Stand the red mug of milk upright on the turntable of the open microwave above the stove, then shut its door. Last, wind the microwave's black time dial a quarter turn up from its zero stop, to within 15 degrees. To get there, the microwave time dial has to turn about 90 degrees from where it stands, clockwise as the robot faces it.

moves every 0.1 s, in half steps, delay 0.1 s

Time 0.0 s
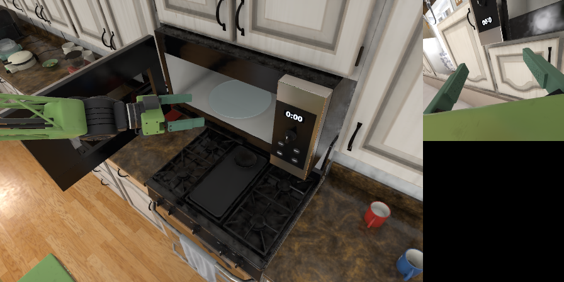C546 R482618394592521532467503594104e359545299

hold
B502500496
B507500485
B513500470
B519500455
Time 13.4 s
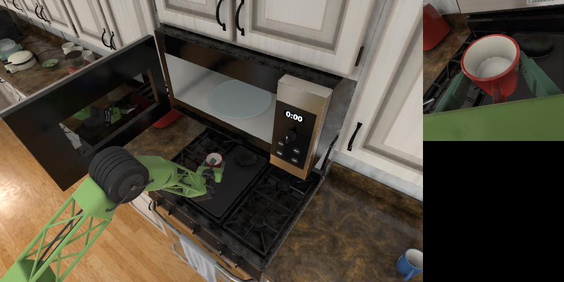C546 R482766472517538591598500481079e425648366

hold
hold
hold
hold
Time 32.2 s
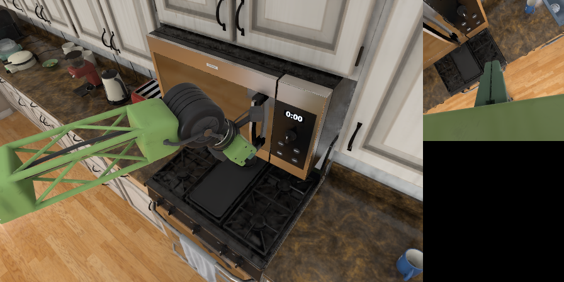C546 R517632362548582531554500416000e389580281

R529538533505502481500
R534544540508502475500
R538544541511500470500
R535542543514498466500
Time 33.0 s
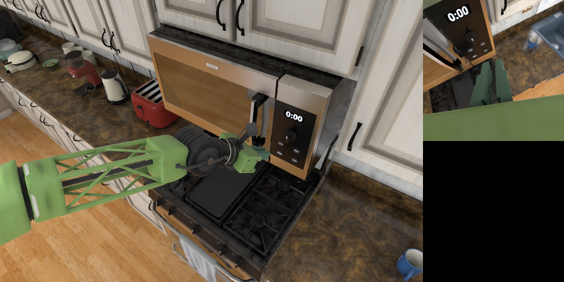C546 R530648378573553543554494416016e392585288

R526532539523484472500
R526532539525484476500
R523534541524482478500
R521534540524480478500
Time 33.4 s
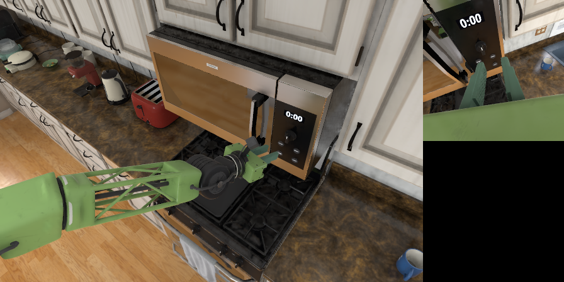C546 R536655387575530558562496422028e399592291

R521536540524478480500
R521538540521480483500
R520536536519482487500
R514526527514486490500
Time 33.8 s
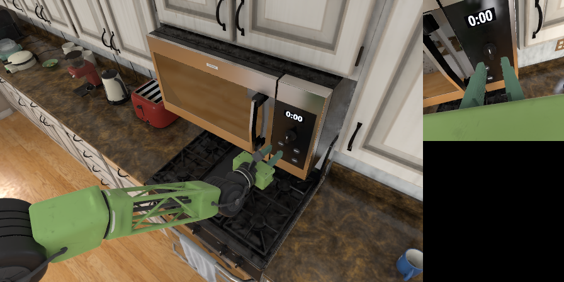C546 R540663396568509572573499431028e410604295

R509518516509492493500
R505506509
hold
hold
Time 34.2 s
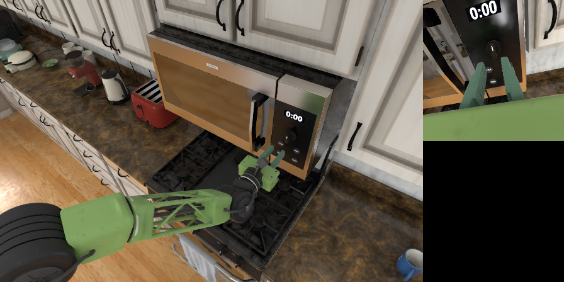C546 R543668400564500577577500436028e416612298

hold
hold
R507500507
R515500517
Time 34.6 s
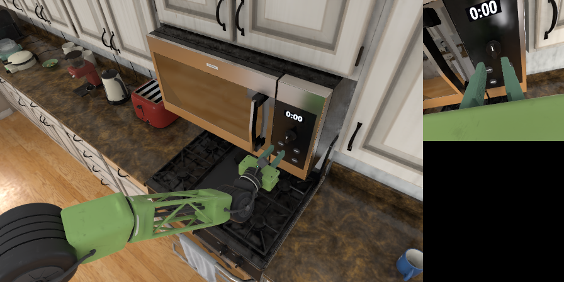C546 R543667400564500577577500436028e416612298

R523502528
R530502536
R530502538
R528500535
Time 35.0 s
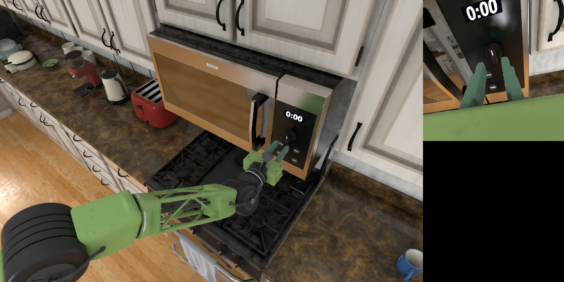C546 R547667406563500577577500437028e419617301

R523500528
R517500521
R508500512
hold
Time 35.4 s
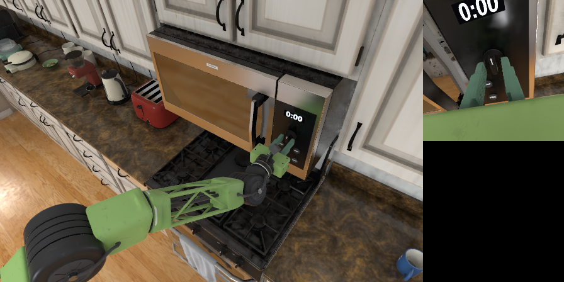C546 R553668412563500577577500437028e422624305

hold
R500500498500500500472
hold
hold
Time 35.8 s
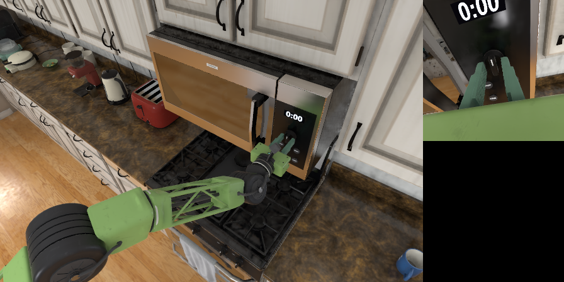C546 R553668413564500577577500436026e423625305

hold
hold
hold
hold
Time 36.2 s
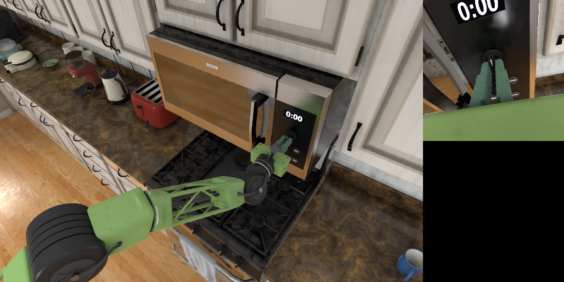C546 R553668413564500577577500436010e423625305

hold
R500500500508500510500
R500500500517500521500
R500500500529500533500
R500500500537500543500
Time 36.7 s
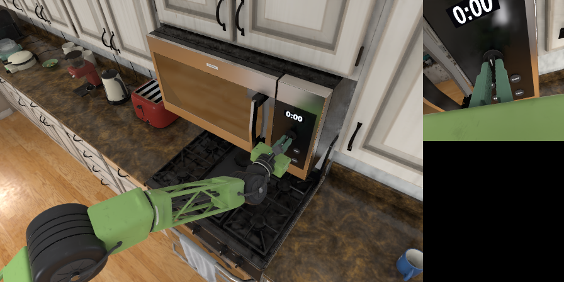C546 R553668413563500577577514437010e423625305

R500500500544500552500
R500500500549500557500
R500500500550500562500
R500500500552500562500
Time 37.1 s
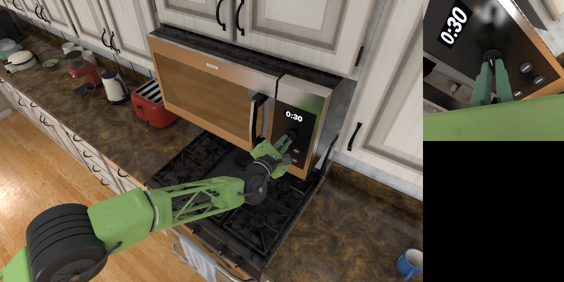C546 R553668413563500577561561450010e423625305

R500500500551500560500
R502500500549500557500
R502500500545500555500
R502500500540500548500
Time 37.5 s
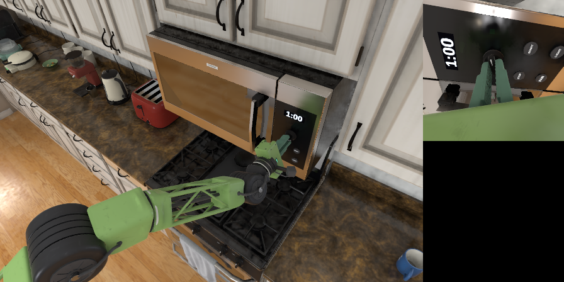C546 R553668413563500577525595480010e423625305

R502500500532500538500
R502502500522500526500
R502502500512500514500
hold
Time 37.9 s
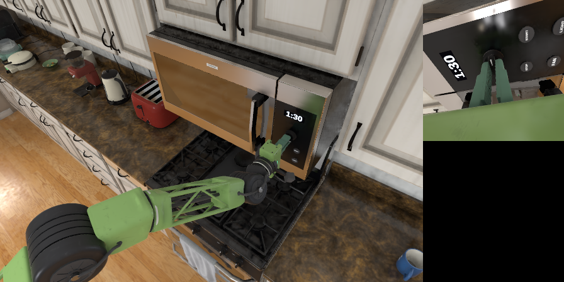C546 R553667413563500578501600500010e423625305

hold
R502502498500500500514
hold
hold
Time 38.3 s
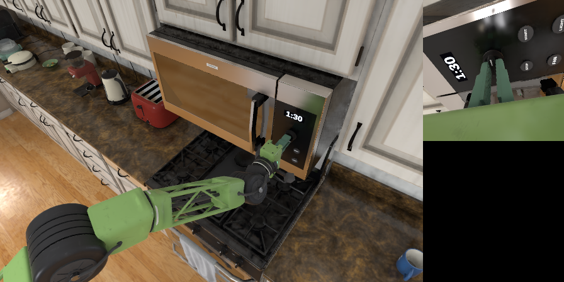C546 R553668413563500578499600501016e423625305

hold
R498498500
R493500495
R484500485
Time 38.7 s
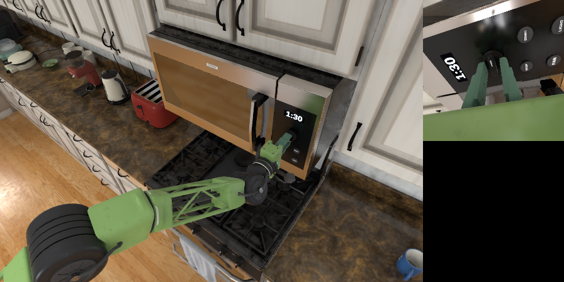C546 R553668412563500578499600501024e423625305

R473498471
R461496459500500500518
R445490452
R435488454500500500528
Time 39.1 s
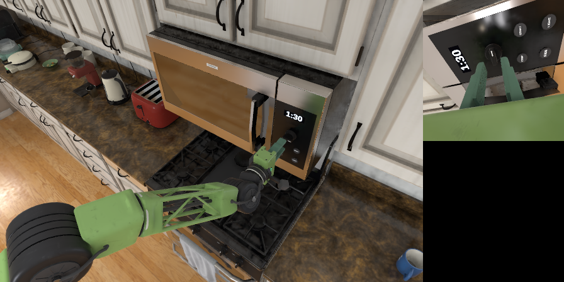C546 R546667405563500577500600501032e419617302

R436486460
R443488466500500502508
R459492477
R476494488
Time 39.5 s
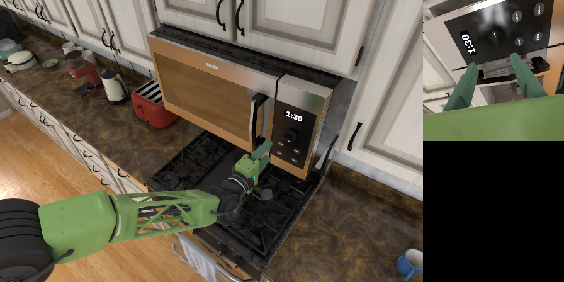C546 R533664396563500577499600501060e410604296

R490500496
hold
hold
R500500500
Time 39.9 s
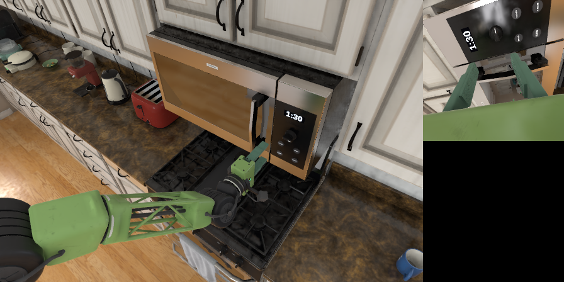C546 R531664395563500577499600501060e408601294

hold
hold
hold
hold
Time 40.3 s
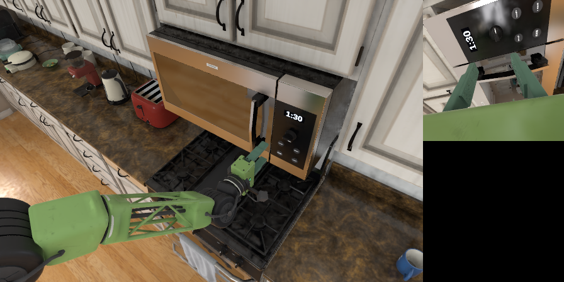C546 R531664395563500577499600501060e408601294

hold
hold
hold
hold
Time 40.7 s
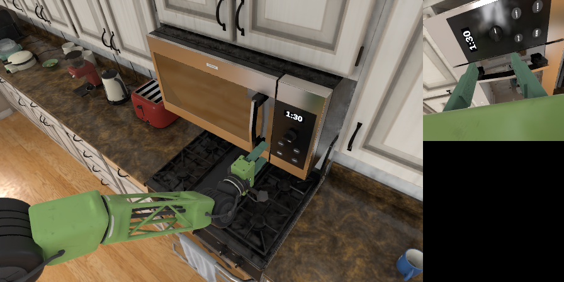C546 R531664395563500577499600501060e408601294

done
